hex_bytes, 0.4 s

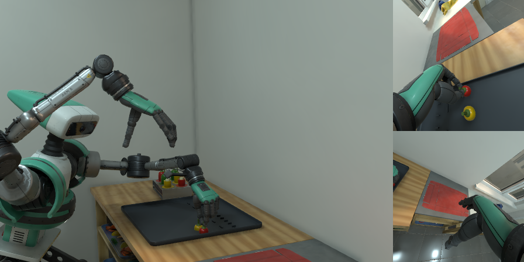R -127 188 1193, 0 100 0, 100 0 3, 96, tips 15 -12 123, 21 106 124, 4 106 125, -13 107 122, -28 104 102. L 10 531 1571, 0 100 0, -60 0 80, 0, tips 15 -37 124, 17 -55 125, 6 -44 70, -10 -40 62, -21 -39 56. Base. Camera 579, 0 13 99, 100 3 0

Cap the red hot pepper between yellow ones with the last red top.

8008008008008008000008008008008008008008008008008008008008008008007129CD5CC8008016DCFFF8008008008008008008007FF7ED8008008007F87F27F0800800800
